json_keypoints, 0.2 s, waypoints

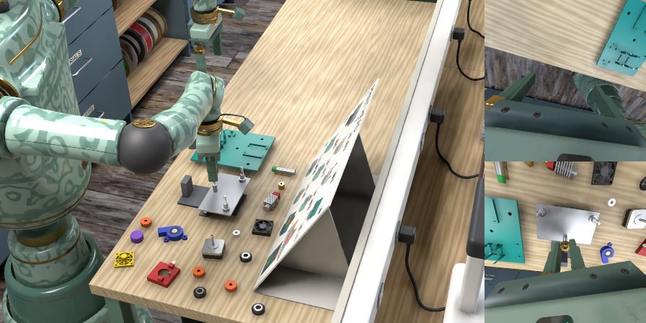R 443 -57 85, 0 0 -100, 0 -100 0, 17. L 432 317 151, 1 0 -100, -29 -96 0, 110. Base. Camera 563 -1274 1055, -3 79 -61, 100 -1 -6
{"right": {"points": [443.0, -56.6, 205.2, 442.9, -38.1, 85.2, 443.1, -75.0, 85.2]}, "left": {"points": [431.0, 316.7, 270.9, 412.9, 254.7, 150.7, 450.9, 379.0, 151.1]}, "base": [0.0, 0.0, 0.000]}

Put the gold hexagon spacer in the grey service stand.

{"right": {"points": [443.5, -56.5, 199.7, 443.4, -40.9, 79.7, 443.5, -71.9, 79.7]}, "left": {"points": [431.0, 316.8, 271.0, 412.9, 254.8, 150.8, 450.9, 379.1, 151.2]}}
